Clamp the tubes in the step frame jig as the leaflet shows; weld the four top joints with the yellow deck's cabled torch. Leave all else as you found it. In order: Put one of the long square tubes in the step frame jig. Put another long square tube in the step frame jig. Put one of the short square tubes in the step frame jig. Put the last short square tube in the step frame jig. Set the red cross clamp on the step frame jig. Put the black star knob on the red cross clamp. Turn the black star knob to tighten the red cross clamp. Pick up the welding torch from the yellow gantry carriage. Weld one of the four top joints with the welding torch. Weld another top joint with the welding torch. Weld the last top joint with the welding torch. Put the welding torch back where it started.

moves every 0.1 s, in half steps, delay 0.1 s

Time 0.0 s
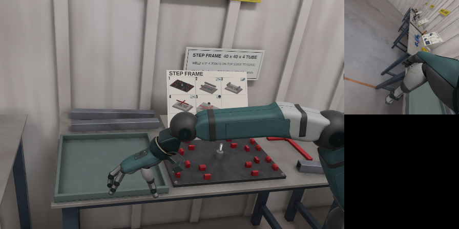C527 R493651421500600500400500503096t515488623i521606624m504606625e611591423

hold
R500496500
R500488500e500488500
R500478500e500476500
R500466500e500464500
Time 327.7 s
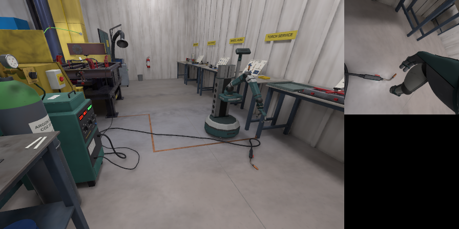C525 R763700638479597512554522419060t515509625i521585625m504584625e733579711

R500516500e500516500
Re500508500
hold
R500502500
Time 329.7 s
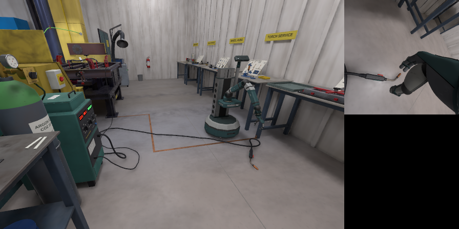C525 R763725638479597512554522419060t515509625i521585625m504584625e733603710

R500544500e500544500
R500544500e500544500
R500544500e500544500
R500542500e500542500
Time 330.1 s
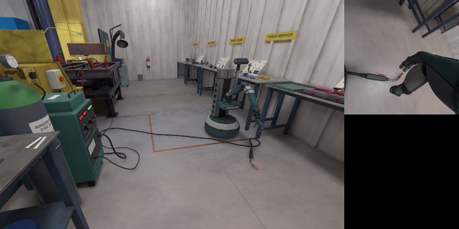C525 R763733638479597512554522419060t515509625i521585625m504584625e733612710

R500540500e500540500
R500538500e498538501
R500542500e500542500
R500544500e500544500
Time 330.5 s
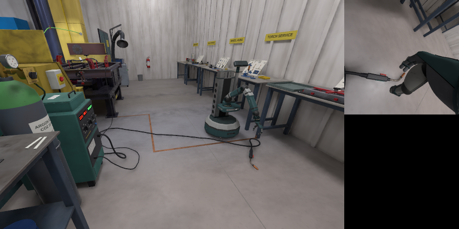C525 R763743638479597512554522419060t515509625i521585625m504584625e733621710

R500544500e500544500
R500542500e500542500
R500540500e500540500
R500540500e500540500
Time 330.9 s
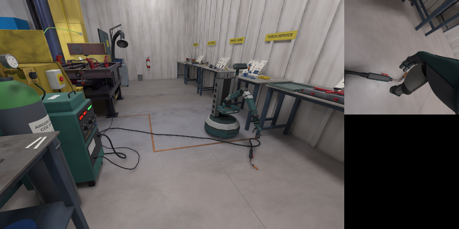C525 R763752638479597512554522419060t515509625i521585625m504584625e733630710

R500540500e500542500
R500542500e498542501
R500542500e500542500
R500540500e500540500
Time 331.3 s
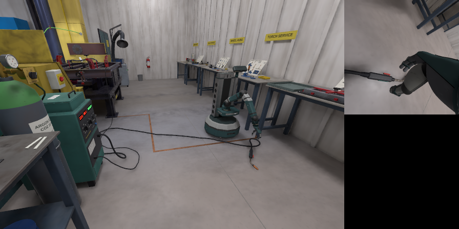C525 R763760638479597512554522419060t515509625i521585625m504584625e733639710

R500532500e498536504
R500524500e497530507
R498514501
hold
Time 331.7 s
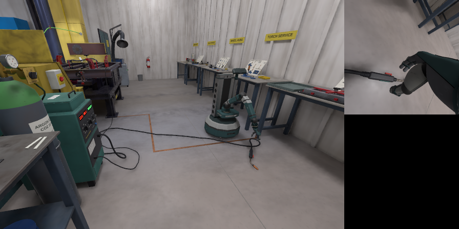C525 R763765638479597512554522419060t515509625i521585625m504584625e733645711

R499500498
hold
hold
hold
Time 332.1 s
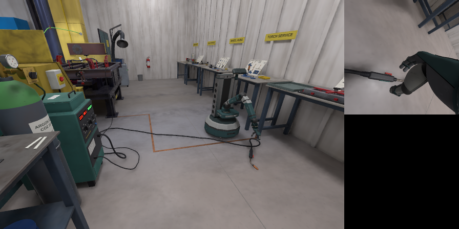C525 R762765638479597512554522418060t515509625i521585625m504584625e733645711

R496512491497494502500t500510500i500489500m500489500
R488522479493488504500t500511500i500488500m500488500
R480536463489480509500t500506500i500494500m500494500
R476542453486476512500t501507499i500496500m500498500
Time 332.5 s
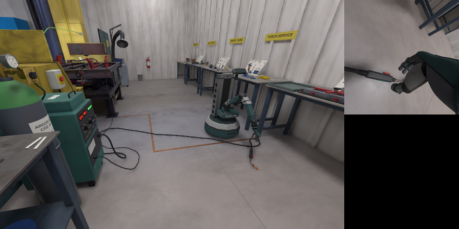C525 R760770632473596504561520423041t515518625i521575625m504574625e733648708

R471552449483472514500t500503500m500498500
R469552446481472515500t500507499i500494499m500497499
R469552446481472515500t501516496i499488497m500493498
R469552446482472517500t500499500i500501500m500500501
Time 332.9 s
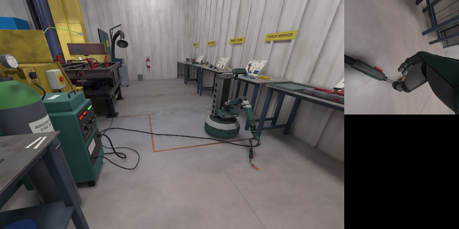C525 R754779621465593489572519433027t515527623i521567624m504571624e732658700

R469552446481472518500m500502501
R472554447482472519500
R470558448482472519500
R471566449483474518500
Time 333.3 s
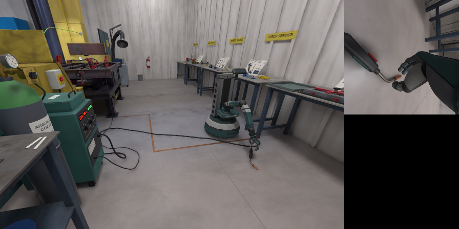C525 R747792608457584467582522448036t515522624i521572625m504572625e730671693

R479578461486482514500
R486586476491488508500
R493578490496494505500
R498558497
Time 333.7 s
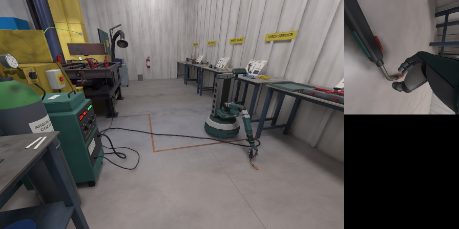C525 R744807603454579460585525453036t515521624i521572625m504573625e730687688

R500532500
hold
hold
hold
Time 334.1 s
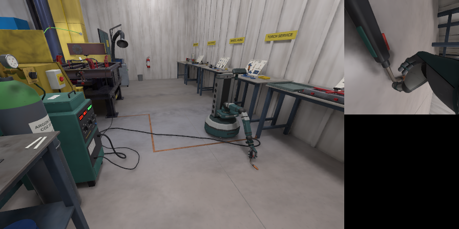C525 R744811603454579460585525453036t515521624i521572625m504573625e730691688

hold
hold
R503498501
hold
